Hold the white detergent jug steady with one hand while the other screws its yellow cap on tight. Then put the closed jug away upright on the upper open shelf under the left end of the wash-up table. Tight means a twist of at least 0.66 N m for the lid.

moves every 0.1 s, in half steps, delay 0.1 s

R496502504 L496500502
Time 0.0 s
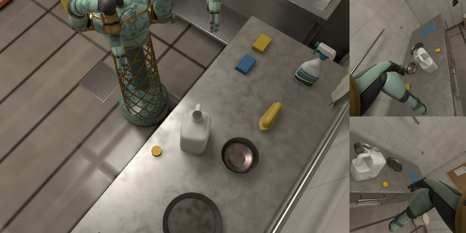C569 R448724394500600500513500401081t513490603i518589604m503590605e403709442 L529714433500600500487500599081t513510603i518411604m503411605e488705462

L498500502
L502502496496500498500
R496500502 L510504486492500498500
L519508476490500498500e510502498
L527510465486498496500e512502500
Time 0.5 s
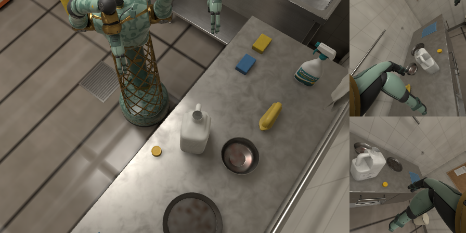C569 R448724394500600500513500401081t513490603i518589604m503590605e403709442 L531715431501600497487503599081t513510603i518411604m503411605e488705461

L533512455480498495500e512504500
L535514447476496497500e514504498
L538516437472494497500e516504496
L538518427468492497500e516504496
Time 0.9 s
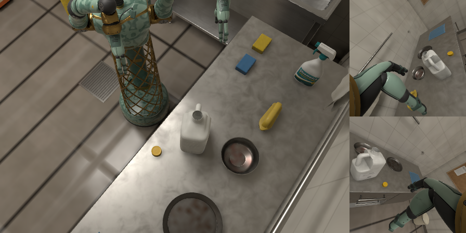C569 R448724394500600500513500401081t513490603i518589604m503590605e403709442 L538718421503599484485516598081t513510603i518411604m503411605e491705462

L536518421466490499500e518506498
L530518417466488501500e518506498
L524520415466484503500e518506498
L516520414466480505500e518506498
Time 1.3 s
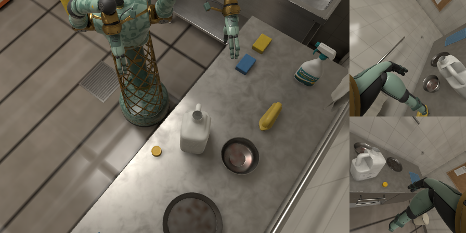C569 R448724394500600500513500401081t513490603i518589604m503590605e403709442 L546722403504592462478538590081t513510603i518411604m503410605e494706462

L508520418466478507500e518508498
L498520422468476511500e518508498
L488518430472474513500e520508499
L476516437476472513500e518508498
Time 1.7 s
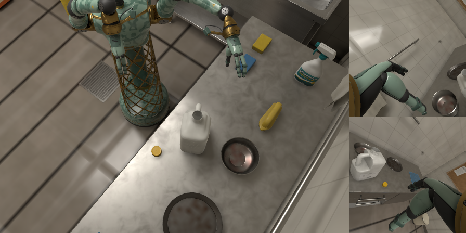C569 R448724394500600500513500401081t513490603i518589604m503590605e403709442 L549726383507581442462556574081t513510603i518411604m503410605e497707462

L467512447478472515500e516508496
L459506455477472519500
L455504461479470525500
L453506469481468534500e505510478
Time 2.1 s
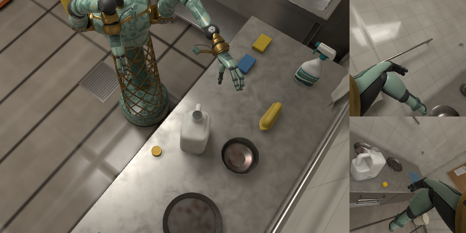C569 R448724394500600500513500401081t513490603i518589604m503590605e403709442 L543728370511571430441561553081t513510603i518411604m503410605e500708463

L451510475483466540500e505512474
L452520483485464544500e503512470
L452530489491466546500e499514468
L452536497495468548500e497514468
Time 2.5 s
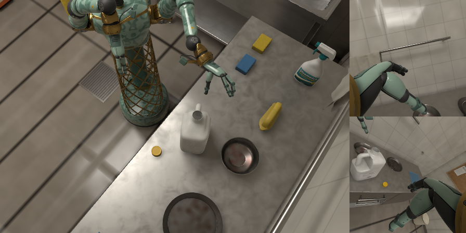C569 R448724394500600500513500401081t513490603i518589604m503590605e403709442 L533731364510565424415545528081t513510603i518411604m503410605e500709459

L452540503499470544500e495514470
L456540507503474538500e497514472
L460536511505480532500e497514476
L468530511505484526500e499512480
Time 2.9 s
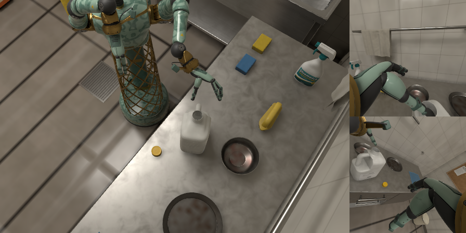C569 R448724394500600500513500401081t513490603i518589604m503590605e403709443 L523739363505566425401515506081t513510603i518411604m503410605e499711454

L476520509506488518500e498510482
L486510508504494510500
L492506504
hold
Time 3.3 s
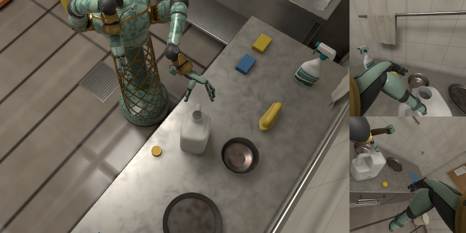C569 R448724394500600500513500401081t513490603i518589604m503590605e403709443 L518744364502570428400500497081t513510603i518411604m503410605e499712452

hold
L498498504
Lt500496501i500504501m500504500
L496504500t500491501i500509501m500506500
L496512494t500488503i500507502m500504501
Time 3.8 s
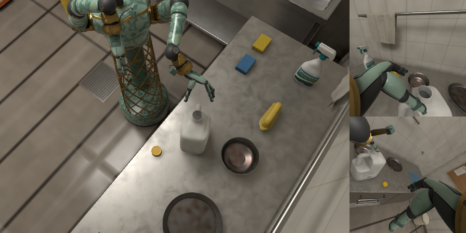C569 R448724394500600500513500401081t513490603i518589604m503590605e403709443 L518744364502570428400500497081t513508604i518413605m503412605e499712452

L496520486t500496500i500503500m500503500
L495528478t500497500i500503500m500505500
L493534474t500500499i500502499m500504499
L495538472t500499500i500502500m500504500
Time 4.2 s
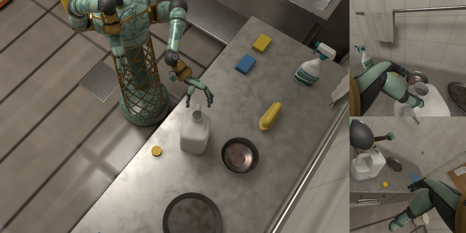C569 R448724394500600500513500401081t513490603i518589604m503590605e403709442 L518750360502570428400500497069t513500605i518420606m504418605e498715448

L497532474t500485501i500509501m500505500
L497526480t500500499i500501500m500502500
L496518488t500489500i500508500m500504500
L496510494t500507499i500496499m500499500
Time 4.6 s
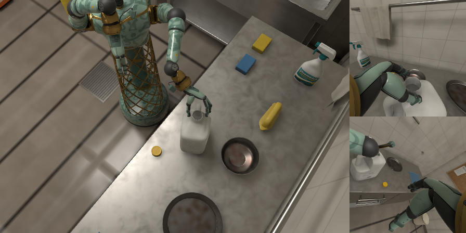C569 R448724394500600500513500401081t513490603i518589604m503590605e403709443 L517757354502570428400500497058t513494605i518425606m504422605e496719441

hold
L498500502
L498500504
hold
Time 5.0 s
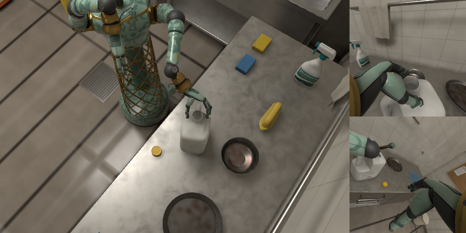C569 R448724394500600500513500401081t513490603i518589604m503590605e403709443 L517757353502570428400500497065t513499605i518422605m504422605e495721440

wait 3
L496500506
L494498508
hold
hold
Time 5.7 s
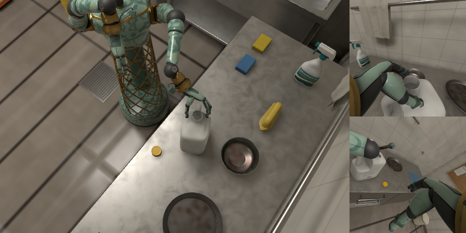C569 R448724394500600500513500401081t513490603i518589604m503590605e403709443 L517757354502570428400500497066t513500605i518422605m504421605e495720440

L498500504
hold
Lt500494500i500507500m500507500
Lt500489500i500512500m500512500
Lt500489500i500512500m500512500
Lt500490500i500512500m500512500
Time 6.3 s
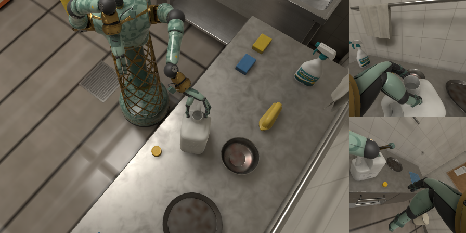C569 R448724394500600500513500401081t513490603i518589604m503590605e403709443 L517757354502570428400500497051t513493605i518430605m504429605e495720440

Lt500490500i500512500m500512500
Lt500490500i500499500m500509500
Lt500498499i500503499m500501499
Lt501480495i499514496m500506497
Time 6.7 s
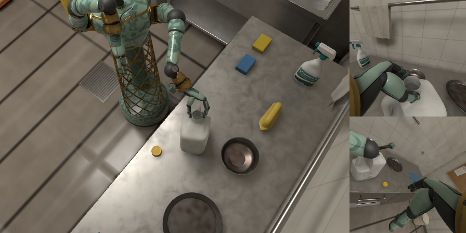C569 R448724394500600500513500401081t513490603i518589604m503590605e403709443 L518757354502570428400500497037t513487605i518436606m504437606e495720440

Lt503465488i499526492m500513495
Lt504459482i499529489m500516494
hold
Lt505458481i500531488m501518494
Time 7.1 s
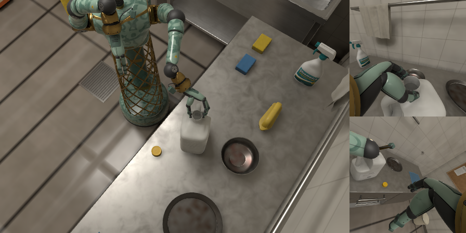C569 R448724394500600500513500401081t513490603i518589604m503590605e403709443 L517757353502570428400500497034t512484604i515438605m503438605e495720440

hold
hold
hold
hold
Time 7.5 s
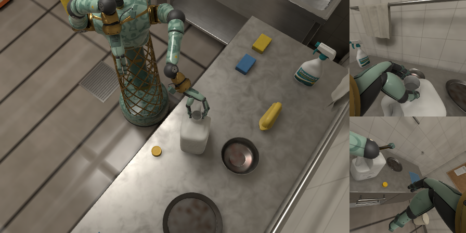C569 R448724394500600500513500401081t513490603i518589604m503590605e403709443 L517758353502570428400500497033t513485605i522439605m504438605e495720440

hold
hold
L498496506
hold
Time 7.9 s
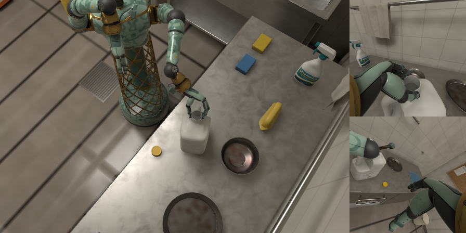C569 R448724394500600500513500401081t513490603i518589604m503590605e403709443 L517757353502570428400500497033t513485605i522440605m504438605e495720441

hold
L496494506
L496488506498504498500
L496482508498506498500t506457480
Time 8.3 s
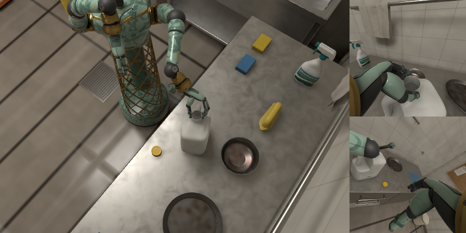C569 R448724394500600500513500401081t513490603i518589604m503590605e403709443 L517757353501570429400499497033t513485605i522440605m504438605e496720441

L498476510498508500500
L498476512498514500500
L498470518498518498500
L497470522500520498500
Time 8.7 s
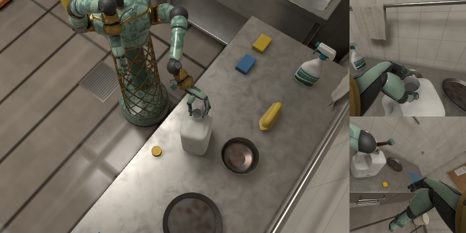C569 R448724394500600500513500401081t513490603i518589604m503590605e403709443 L518754354495570428400500506033t511485604i522441605m504438605e498718444

L497474524500524500500e537502521
L499480528498528500500t509456480
L501482532498532500500
L501486534500534500500
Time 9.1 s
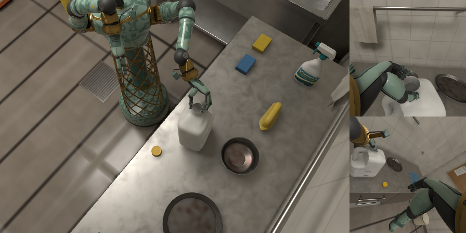C569 R448724394500600500513500401081t513490603i518589604m503590605e403709443 L518749359482570430403500525033t512485605i523441605m504438605e505716451

L499490536500536500500
L499492540498538498500
L499494540498538498500
L499496540500538500500
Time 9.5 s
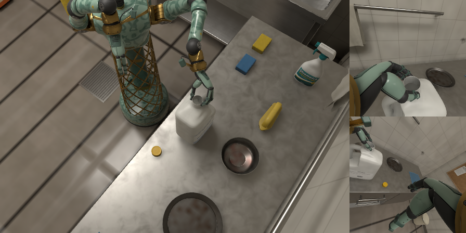C569 R448724394500600500513500401081t513490603i518589604m503590605e403709443 L518748366464570438414500551033t514486605i523441605m504439605e516718461

L499496540500538500500
L499496540500538500500t508456479i494529487m500516494
L497498538500538500500
L497502534500536500500
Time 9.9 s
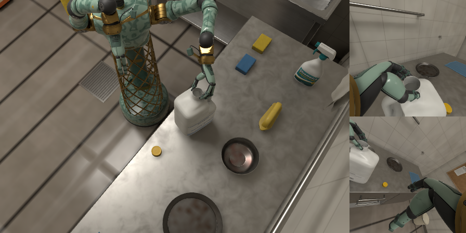C569 R448724394500600500513500401081t513490603i518589604m503590605e402709443 L518748374448569451431500573033t514486605i521440605m504439605e526727468

L497506532500536500500
L497508528498534500500
L497512522498530500500
L498514518500526498500
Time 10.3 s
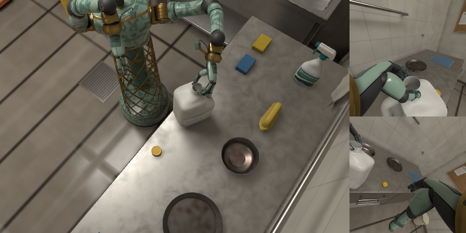C569 R448724394500600500513500401081t513490603i518589604m503590605e402709443 L518751380436569466452500588033t516486605i520440605m503440605e531735470

L498516516500522498500
L496516512500516500500
L496514510500512502500
L496510508500508502500
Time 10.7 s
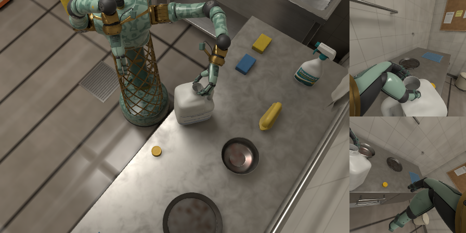C569 R448724394500600500513500401081t513490603i518589604m503590605e402709443 L519755382432569475466500594033t516486605i520440605m503440605e533739469

L496508506500506500500
L494504504
L494500506
hold
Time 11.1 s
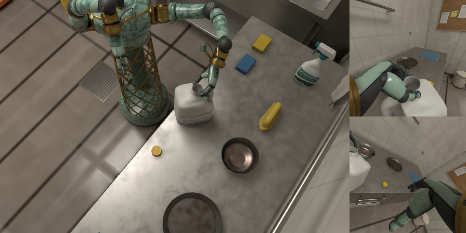C569 R448724394500600500513500401081t513490603i518589604m503590605e402709443 L518757382431569478470500595033t516486605i520440605m503440605e533740468

L498498506t504456480i497529488
L498498504
hold
L498496504500500500500
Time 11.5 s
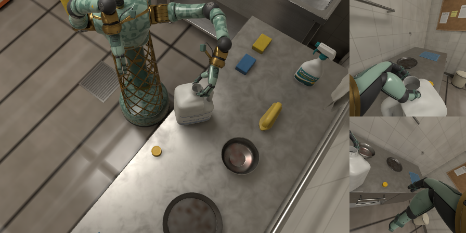C569 R448724394500600500513500401081t513490603i518589604m503590605e403709443 L518757382431569478470500595033t516486605i518440605m503440605e533740468

hold
hold
hold
L496502506t503460485i498526491m501513496
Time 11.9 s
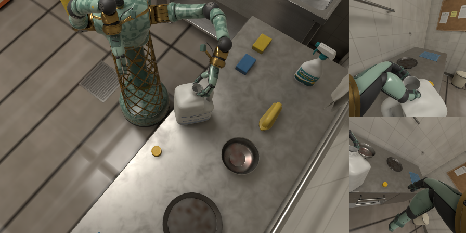C569 R448724394500600500513500401081t513490603i518589604m503590605e403709443 L518757382431569478470501595033t516486605i518440605m503440605e533740468

Lt501482497i499511498m501505499
Lt500501500i501500500m500499500
L498502502t501501500i503498500m500498500
Lt500502499i501497500m500497500
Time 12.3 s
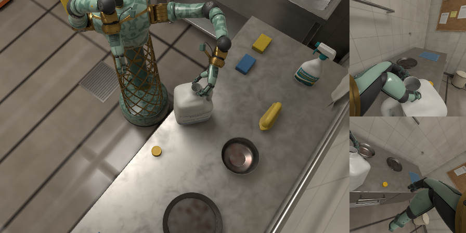C569 R447724394500600500513500401081t513490603i518589604m503590605e403709442 L518757382431569478470501595037t515489605i518439605m503439605e533740468

Lt500502499i500496500m500496500
Lt498508499i500490500m500490500
Lt497514499i500483500m500482500
Lt497514499m500485500
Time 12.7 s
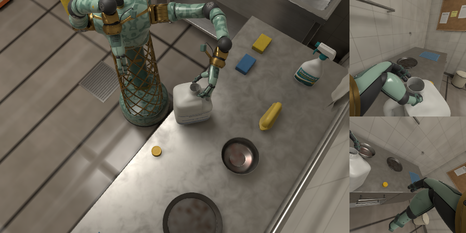C569 R448724394500600500513500401081t513490603i518589604m503590605e403709442 L519757382431569478470500595051t515496604i518431606m503432605e533740468

Lt498508500i499492500m500492500
L496498504t499500500
Lt500496501
hold
hold
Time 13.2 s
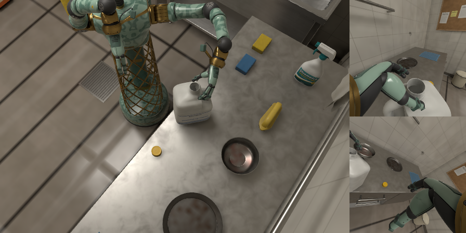C569 R448724394500600500513500401081t513490603i518589604m503590605e403709442 L518757382431569478470500595070t513503604i517420606m503421605e533740468

L498500504
L500498504t500499500
L500496506
L500490506
L500484504
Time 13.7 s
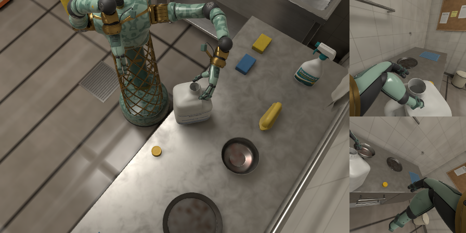C569 R448724394500600500513500401081t513490603i518589604m503590605e403709442 L519757382431569478470500595068t513501605i517420606m503421605e533740468

L500476502
L498468500500498500500
L488464490500492500500
L475468477500488498500
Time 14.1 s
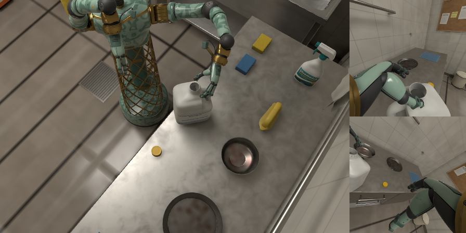C569 R448724394500600500513500401081t513490603i518589604m503590605e403709442 L520752382431569478469500595068t513501605i517420606m503421605e532738466

L455478461502482498500
L437490448502478500500
L424496442500474500500
L420502438500472498500
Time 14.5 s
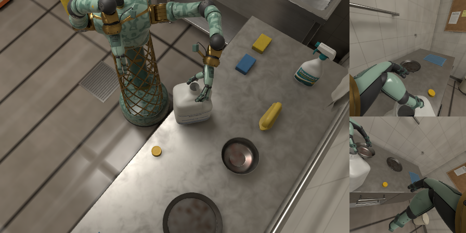C569 R448724394500600500513500401081t513490603i518589604m503590605e403709442 L512747373435570470457499590068t513501605i517420606m503421605e526731461

L422510438500472498500
L424518438498472498500
L428530440498472500500
L432542442500474500500e412494434
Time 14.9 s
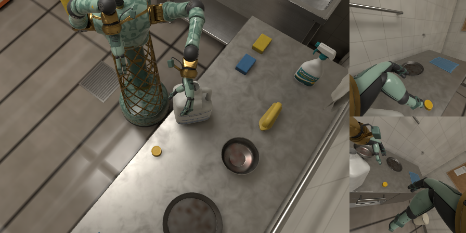C569 R448724394500600500513500401081t513490603i518589604m503590605e403709442 L495749358444571458440500580068t513501605i517420606m503421605e512721452

L438552442500474498500e410512432
L441560444500472498500
L445568451500476500500
L451574459500480500500
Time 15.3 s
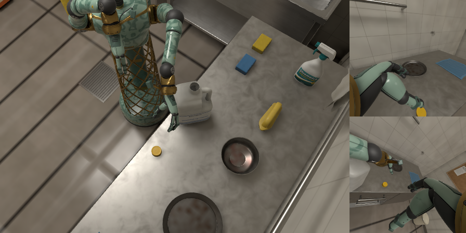C569 R448724394500600500513500401081t513490603i518589604m503590605e403709443 L482760345454572448425500566068t513501605i517420606m503421605e492721438

L465582469500486500500
L477588479498490500500
L486596488
L492598494
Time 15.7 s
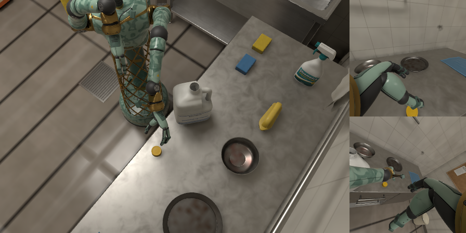C569 R447724394500600500513500401081t513490603i518589604m503590605e403709443 L474778336460572443418500557068t513501605i517420606m503421605e478733429

L498590498
L500578500
L498558502
L498538504
